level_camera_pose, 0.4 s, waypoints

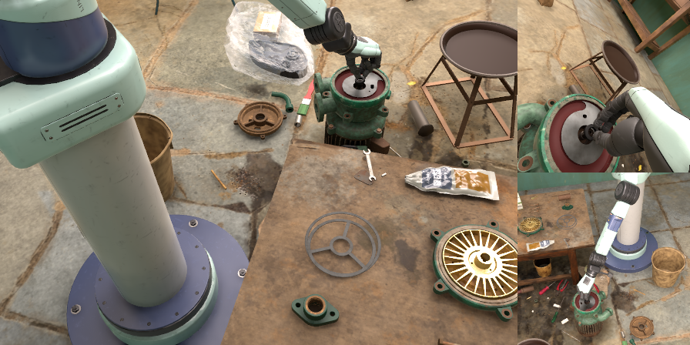R 217 846 1030, 11 99 -1, 84 -9 53, 2, tips 15 39 124, 24 56 126, 7 56 125, -10 40 66, -22 39 60. Camera 1187, -5 77 64, 100 6 0
R554712508511599499584491553002t500500500i500500500m500500500r500500500l500500500

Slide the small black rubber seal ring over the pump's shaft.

R554713508513599498587490549003t499499500m500501500
